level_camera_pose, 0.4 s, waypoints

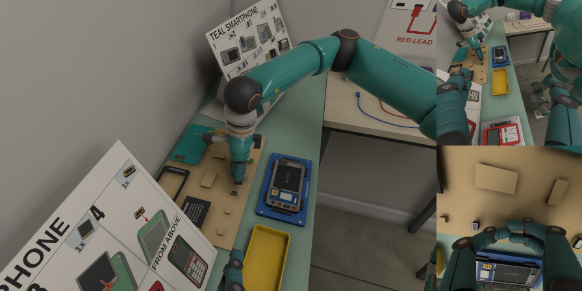R 40 523 449, 0 100 1, 7 -1 100, 0, tips 0 -6 128, 12 5 129, -12 6 129. L 74 319 96, 37 51 78, 87 11 -48, 126, tips 0 75 145, 12 -74 147, -12 -74 147. Camera 536, -1 68 73, 100 2 0
R510631362500600501507499600000t500500500i500500500m500500500 L519580274537551578587511452126t500500500i500500500m500500500

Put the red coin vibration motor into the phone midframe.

R512628362500600501522499598004t500493501i500507501m500506501
